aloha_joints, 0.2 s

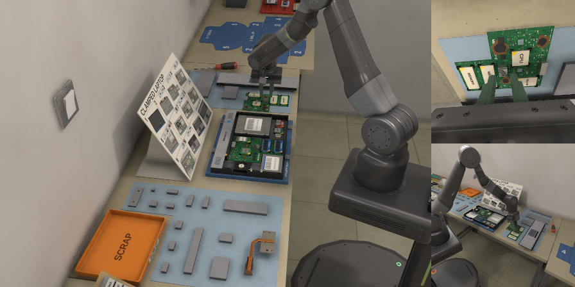R joints 17 46 89 -18 39 68, 548 -261 842, 8 -23 -97, 95 32 0, 26. Torso joints 416. Base. Camera -28 1139 1744, 40 -69 -60, -87 -48 -2
[0.299, 0.797, 1.546, -0.319, 0.677, 1.182, 0.23, 0.416, 0.000, 0.000, 0.000]

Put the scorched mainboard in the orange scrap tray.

[0.298, 0.804, 1.550, -0.327, 0.666, 1.192, 0.23, 0.416, 0.000, 0.000, 0.000]
